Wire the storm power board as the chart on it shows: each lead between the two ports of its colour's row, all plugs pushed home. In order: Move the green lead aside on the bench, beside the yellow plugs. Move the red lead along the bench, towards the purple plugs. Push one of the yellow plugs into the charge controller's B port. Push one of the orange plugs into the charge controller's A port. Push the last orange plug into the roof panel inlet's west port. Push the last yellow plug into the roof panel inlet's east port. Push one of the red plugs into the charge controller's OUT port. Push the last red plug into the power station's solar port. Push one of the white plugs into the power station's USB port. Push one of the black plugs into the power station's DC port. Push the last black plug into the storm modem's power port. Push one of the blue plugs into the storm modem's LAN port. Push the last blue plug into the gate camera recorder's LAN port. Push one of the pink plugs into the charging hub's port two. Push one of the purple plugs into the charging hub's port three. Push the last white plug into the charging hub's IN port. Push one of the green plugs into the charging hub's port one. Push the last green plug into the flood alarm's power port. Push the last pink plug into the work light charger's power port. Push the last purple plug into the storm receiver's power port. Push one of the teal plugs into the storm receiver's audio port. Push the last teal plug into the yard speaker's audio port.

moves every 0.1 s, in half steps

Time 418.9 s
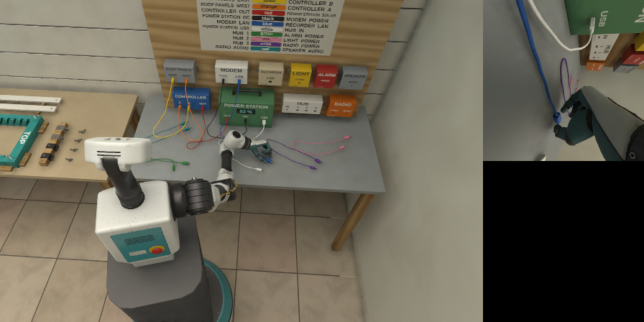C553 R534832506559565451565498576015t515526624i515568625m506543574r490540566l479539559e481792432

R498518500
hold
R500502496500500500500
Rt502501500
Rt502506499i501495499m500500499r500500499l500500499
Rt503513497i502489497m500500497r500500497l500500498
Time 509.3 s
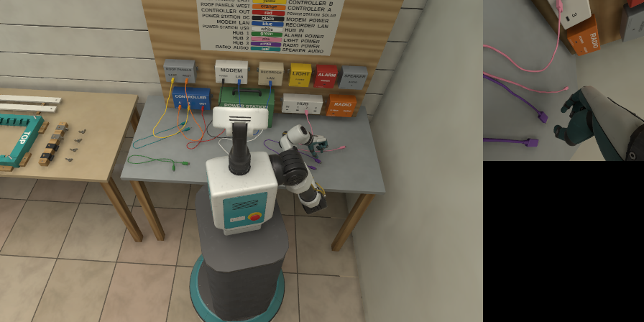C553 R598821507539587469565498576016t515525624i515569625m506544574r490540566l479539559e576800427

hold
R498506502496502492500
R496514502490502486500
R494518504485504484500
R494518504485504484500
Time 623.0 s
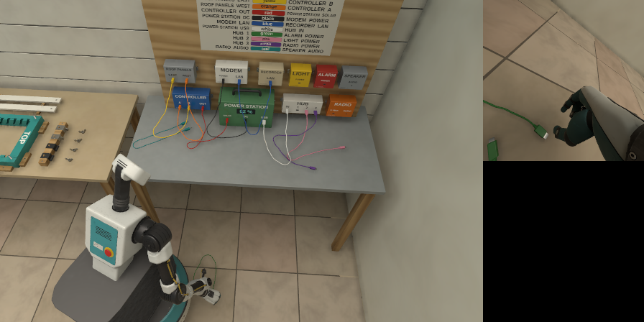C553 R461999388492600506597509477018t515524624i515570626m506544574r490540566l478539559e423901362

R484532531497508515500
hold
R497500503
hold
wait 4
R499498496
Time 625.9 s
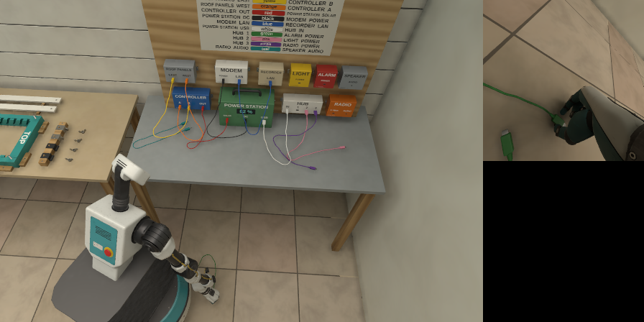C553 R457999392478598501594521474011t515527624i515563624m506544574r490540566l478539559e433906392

Rt500506499i500499500m500500499
Rt501512497i501494498m500500497r500500497l501501498
Rt502515496i502489497
Rt501513496i502488497m500500497r500500497l501500497
Rt501505499i501493499m500500497r500500497l500500498
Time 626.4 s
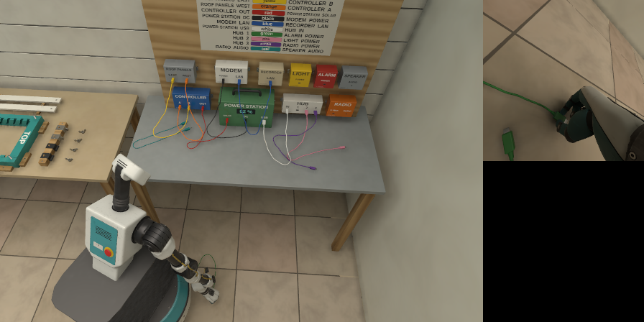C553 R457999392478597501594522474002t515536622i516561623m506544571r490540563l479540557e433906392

Rt500499501i500499501m500500497r500500497l500500498
Rm500500497r500501498l500501498
Rt500499500
Rt500502500i500497500
hold
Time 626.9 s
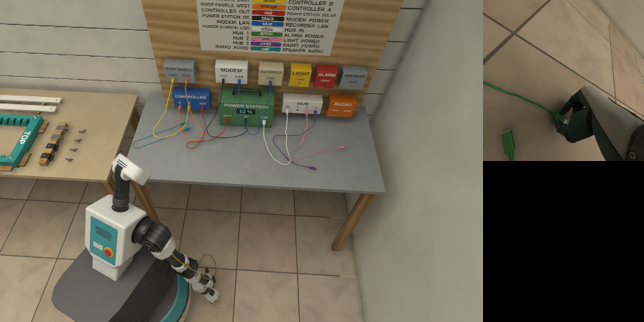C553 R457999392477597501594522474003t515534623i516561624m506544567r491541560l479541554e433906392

Ri500496500m500500501l500499501
Rr499500501
hold
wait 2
R488496504501500502500
R488488504
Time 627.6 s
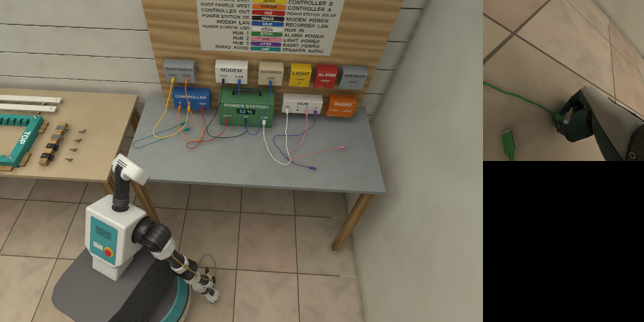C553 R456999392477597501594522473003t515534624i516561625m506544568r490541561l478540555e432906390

R493476503504500499500t501504499i501495499
R503468500506500495500i501494499
R506474498t501504499i501496499
Rt500504499i500496499r500501499l500501499
Rt499499502i499501502m500499506r500500505l500499504
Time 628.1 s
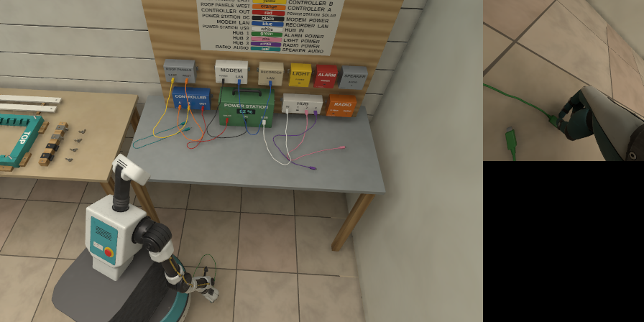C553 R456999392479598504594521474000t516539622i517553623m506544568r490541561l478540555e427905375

Rt499498502
Rt500500502i500500502m500500505l501499504
Rt500504500i501496500
Rt500492500i499506500
Rt500487500i499513500
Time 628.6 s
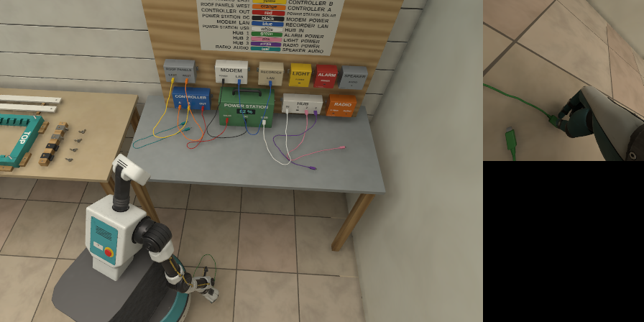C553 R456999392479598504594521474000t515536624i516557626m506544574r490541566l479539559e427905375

hold
Ri499508500
hold
hold
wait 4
R498498501500498500500
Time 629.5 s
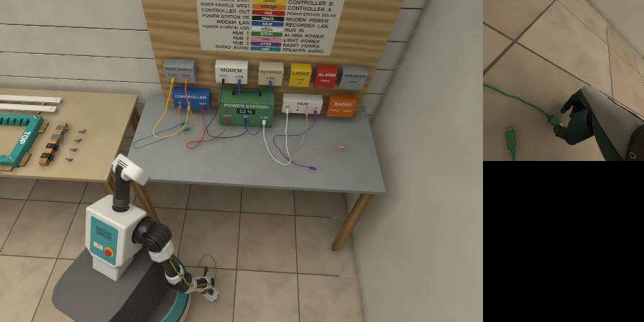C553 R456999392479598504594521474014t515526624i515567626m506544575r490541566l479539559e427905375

R498502504496494501500
R497504505490488500500
R496506508488484502500
R495508504488486502500
R497512505
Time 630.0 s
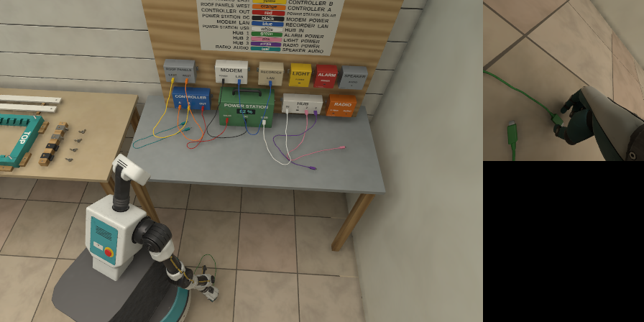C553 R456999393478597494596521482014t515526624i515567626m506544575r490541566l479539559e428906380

R496514501
R497512500
R496504501t500503500i500497500e530496591
R490500503500500503500t500506500i500498501e521496568
Ri500499501e507498531
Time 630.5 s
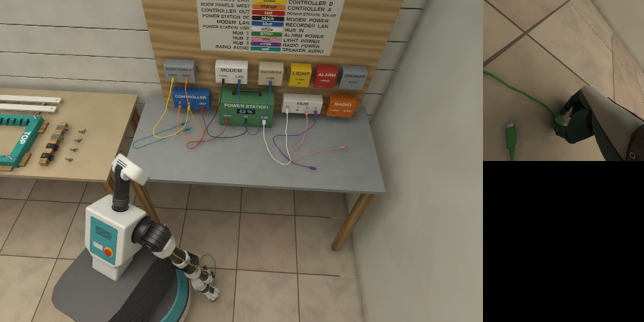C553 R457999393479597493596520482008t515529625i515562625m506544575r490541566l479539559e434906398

R487500503t500505500i500498501
Rt500505500i501497501e496502501
Rt499500500
Rt500503499i500499500
Rt501507498i501496498m500500498r500500499l500500499
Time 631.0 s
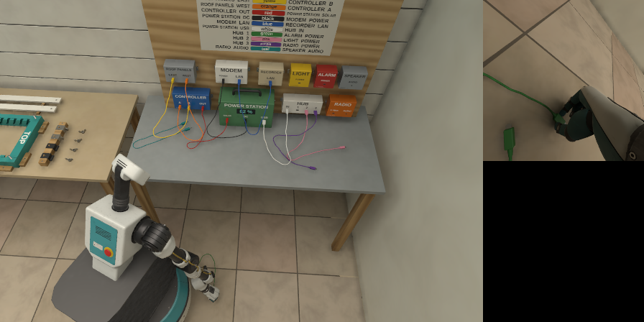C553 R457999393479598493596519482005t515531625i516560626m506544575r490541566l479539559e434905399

Rt501509498i501494498m500500497r500500497l500500497
Rt500509498m500500497l501500497
R483502504m500500497r500500497
Rm500500497r500500497l501501498e488504476
Rm500500497l500501498e486504473
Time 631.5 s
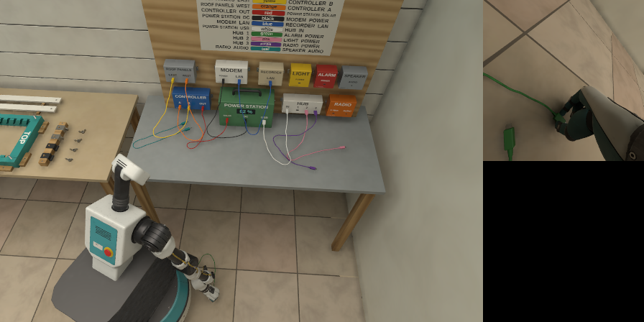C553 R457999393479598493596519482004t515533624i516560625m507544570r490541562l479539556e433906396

Rm500500497r500500497
Rm500500497r500501498l500501498
hold
hold
R483502508504494505500
R484502515504486505500
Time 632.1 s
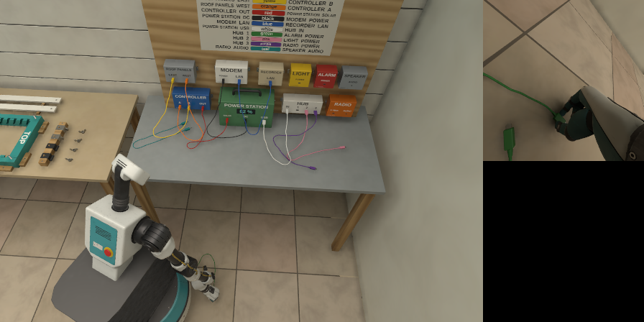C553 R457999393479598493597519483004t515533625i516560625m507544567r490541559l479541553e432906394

R484502521505480503500
R483504529507476502500e491502505
R482504535508476504500e493502513
R482504541508478504500e494502518
R480504545509478505500e492502512
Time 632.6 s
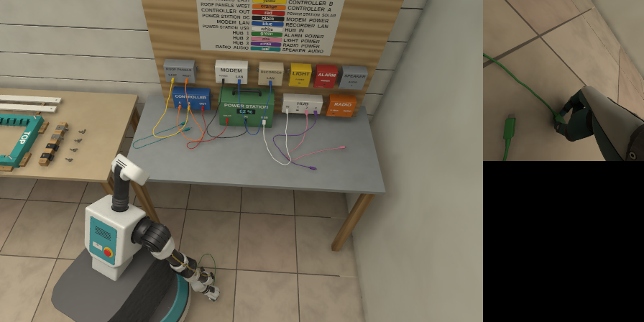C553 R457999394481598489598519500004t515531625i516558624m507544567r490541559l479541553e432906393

R479504548511476504500e490502513
R478502546511476504500e490502513
R475502549511476504500
R477502539508484504500
hold
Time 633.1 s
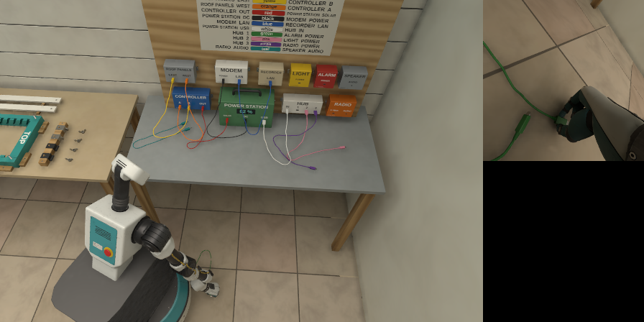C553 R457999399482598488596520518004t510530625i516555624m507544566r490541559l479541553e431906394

hold
hold
hold
hold
R485500517503500500500
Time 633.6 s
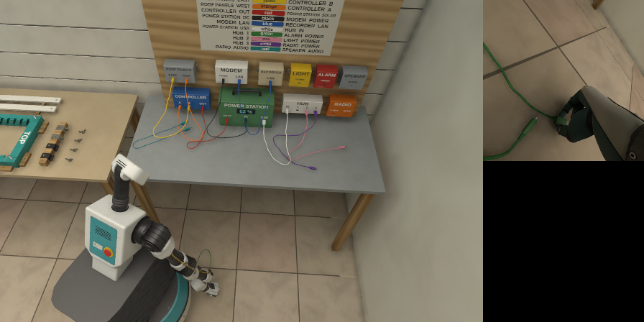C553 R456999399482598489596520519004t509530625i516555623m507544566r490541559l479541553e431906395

R490500510500500500500m500500499r500501499
R494498505
R498498501e497502484
R500494500503500497500m500500501e489502460
R497492500e480502450
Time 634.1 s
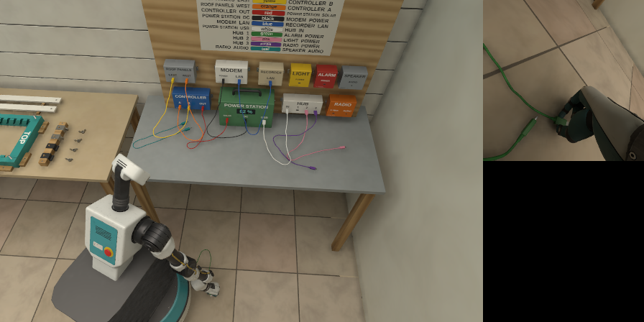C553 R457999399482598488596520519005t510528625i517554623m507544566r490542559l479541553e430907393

R496490501503500495500
R497488500503500495500
R498488501t505509498i501496498m500500499
R500488500500500497500t504507498i501494498
R500492500500500497500t503508498
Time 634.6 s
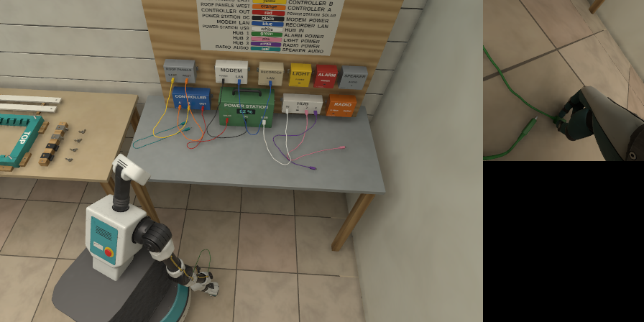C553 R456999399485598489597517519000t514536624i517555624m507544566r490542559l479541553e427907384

Ri500497500
Rt502506499i500498500
Rm500500501
hold
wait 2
Rm500500499
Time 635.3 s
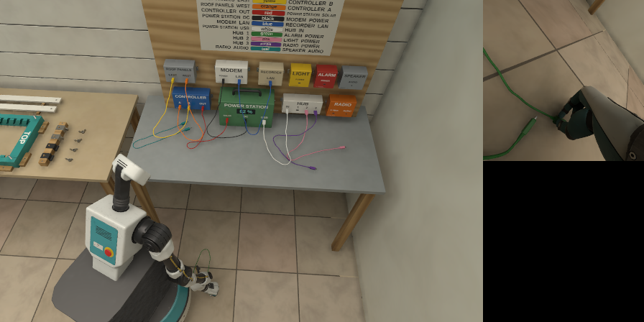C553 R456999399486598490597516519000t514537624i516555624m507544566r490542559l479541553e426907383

R499498498500500503500
R500500500498500504500i500498499l500500499
R502502499t501504499r500500499
hold
R497502497
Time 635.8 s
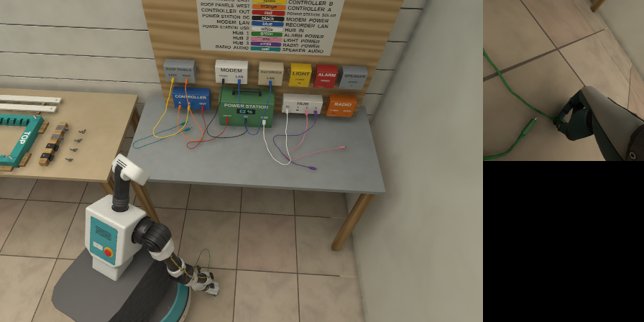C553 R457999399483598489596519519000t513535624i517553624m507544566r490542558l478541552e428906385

R497502497500500500500i500501500
Rt502504499i500498500l500500501
R497498497i500497499r500500501
hold
hold
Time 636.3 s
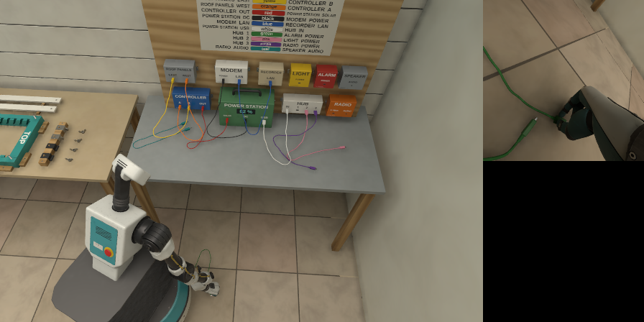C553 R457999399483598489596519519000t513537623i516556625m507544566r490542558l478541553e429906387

hold
R495498497500500500500
R492498496500500503500i500498499m500500501
R489498496t502502500
R488498494500500503500r500500501l501500501
R486498496498502504500
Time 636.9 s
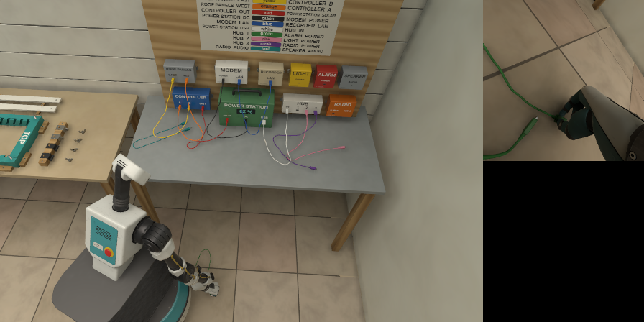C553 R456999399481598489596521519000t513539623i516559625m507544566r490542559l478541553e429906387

R485500494t502499500m500500501
R485500494498500504500
R484500493499500506500t502498501r500499500
R484500493499500506500
R485500494499500506500
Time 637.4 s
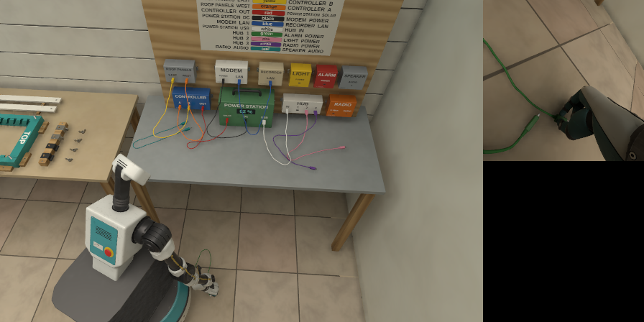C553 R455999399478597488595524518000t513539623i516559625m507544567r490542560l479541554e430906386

R485500494
hold
hold
hold
hold
R493496498t501499500i500498499
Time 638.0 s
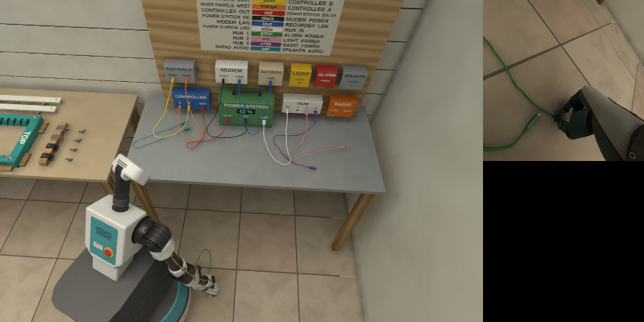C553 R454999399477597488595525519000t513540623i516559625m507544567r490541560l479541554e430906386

R499492498500500500500t500499500i500499500
R504486499t500498500i500502500
R508482501500500497500t500497500i500504500
R513476500501500494500t500496500m500500501r500500501l500500501
R516470500502500493500t501495501m500500502r500500502l500499502
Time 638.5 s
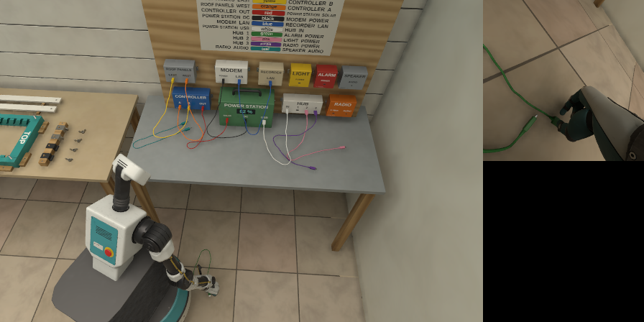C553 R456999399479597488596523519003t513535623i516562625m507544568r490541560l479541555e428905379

R517470499507506492500t501495501r500500503l500499504
R513474500509510492500t501496501i499501501m499500502r499500503l500499504
R509478498511514494500m499500502r500500502
R509480498511514494500r500500502
R509480498511514494500m500500502r500500502
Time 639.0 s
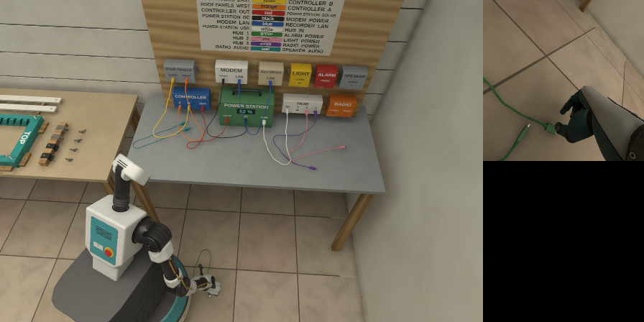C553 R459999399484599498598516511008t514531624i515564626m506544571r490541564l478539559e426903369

R508480501511514494500t501499500m500500502
R506484498507510497500m500500502r500499501
R502492499503504497500m500500502r500499501
Rm500500502
hold
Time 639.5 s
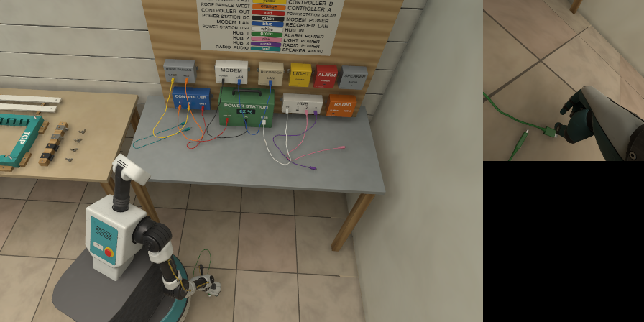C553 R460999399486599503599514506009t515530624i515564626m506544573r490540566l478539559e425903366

R500496500
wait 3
B499500502
B497498507
B493495514
B489492521
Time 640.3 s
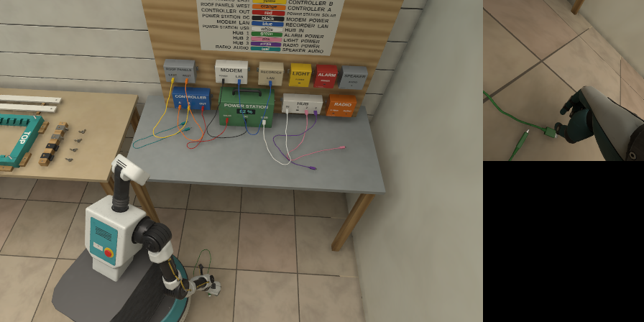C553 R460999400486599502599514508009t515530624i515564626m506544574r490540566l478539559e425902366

B484489529
B481486537
B478483545
B475481551
B471478557
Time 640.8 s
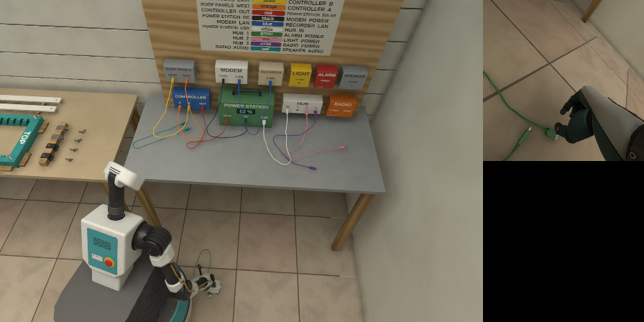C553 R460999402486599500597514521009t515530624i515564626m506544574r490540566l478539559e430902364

B468476563
B466474568
B464472573
B462469578
B460468582
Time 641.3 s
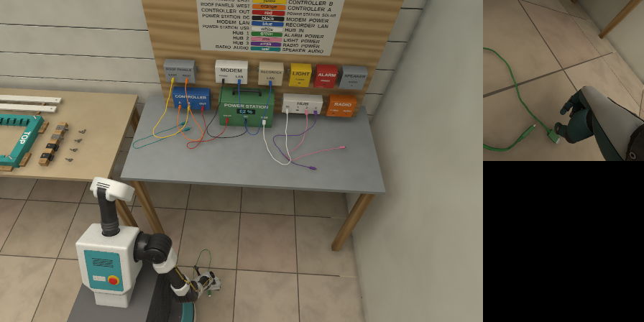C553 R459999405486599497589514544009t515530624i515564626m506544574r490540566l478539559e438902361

B458467585
B458466586
B457465588
B457465590
B456465591
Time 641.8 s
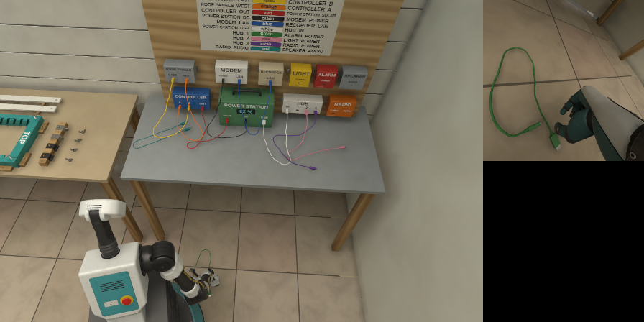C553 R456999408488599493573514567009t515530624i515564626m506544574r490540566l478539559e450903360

B457465588
B456465589
B458466586
B459467584
B460468581
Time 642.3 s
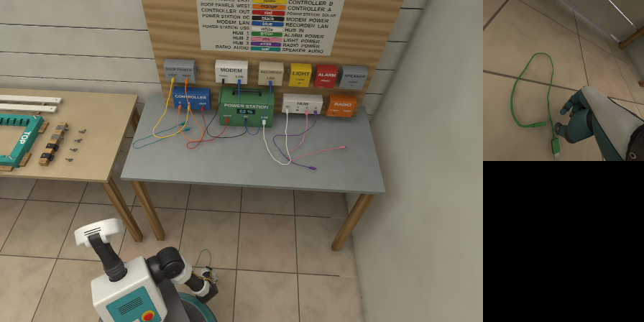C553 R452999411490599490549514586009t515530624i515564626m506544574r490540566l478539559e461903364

B462470578
B464472573
B466474569
B469476563
B472478556
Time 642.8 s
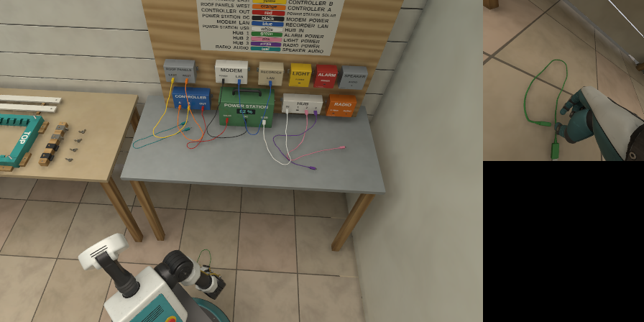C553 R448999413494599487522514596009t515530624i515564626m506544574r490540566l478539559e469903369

B474480551
B478484544
B482487537
B485489529
B489492522
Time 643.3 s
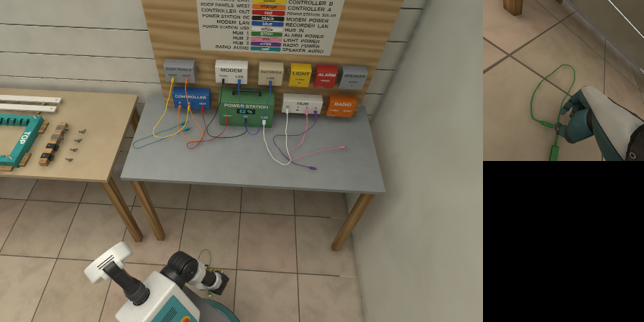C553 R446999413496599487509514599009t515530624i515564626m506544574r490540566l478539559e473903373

B493495514
B497498507
hold
hold
hold
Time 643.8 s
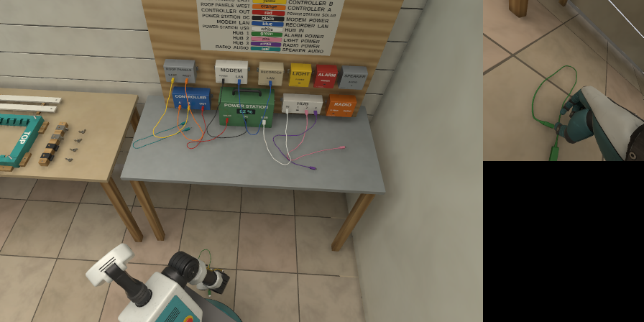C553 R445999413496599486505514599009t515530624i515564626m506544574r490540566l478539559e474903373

R497508497499494499500
R491518494494486497500
R487524493493482496500
R490524493491482494500
R493524487496488493500
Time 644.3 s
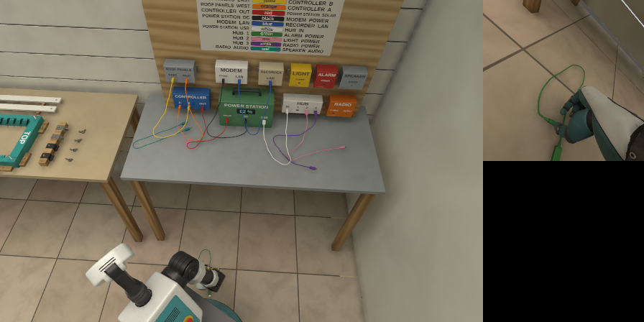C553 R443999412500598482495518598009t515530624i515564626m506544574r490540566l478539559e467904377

R496522484499494493500
R498518484501498493500
R501514493504500493500
R499510496504500496500
R499506499504500499500
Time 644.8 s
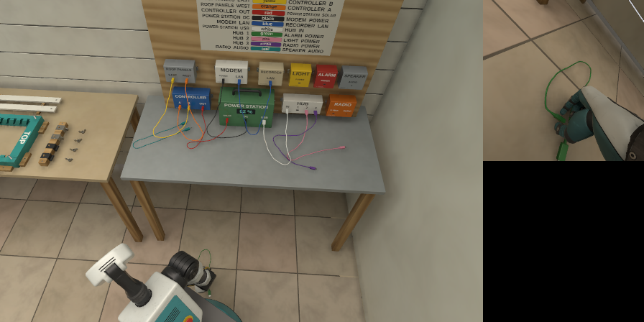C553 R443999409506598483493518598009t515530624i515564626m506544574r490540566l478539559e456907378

R500502500
hold
hold
R499498496i500501500
hold
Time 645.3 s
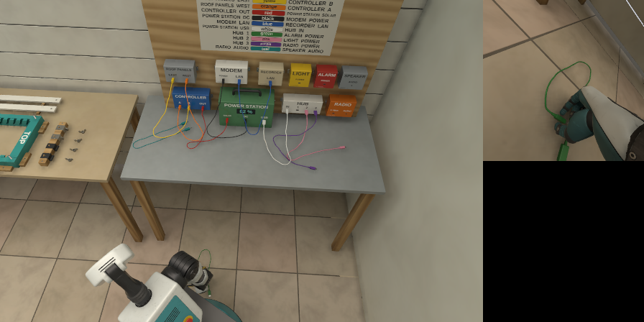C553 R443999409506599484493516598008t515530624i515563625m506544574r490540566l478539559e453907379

hold
hold
Rt500504500i501496500
R500498497
Rt500504500i501496500
R500500494500500500500t500504500i501495500
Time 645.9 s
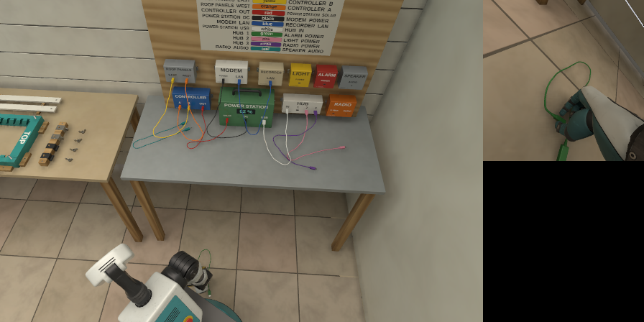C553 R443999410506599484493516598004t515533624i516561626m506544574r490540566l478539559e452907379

Ri501495500
Rt500504500i501495500
Rt500504500i501494500
R498500490t500501500i500497499
Rt500505498i501493497m500500499r500500499
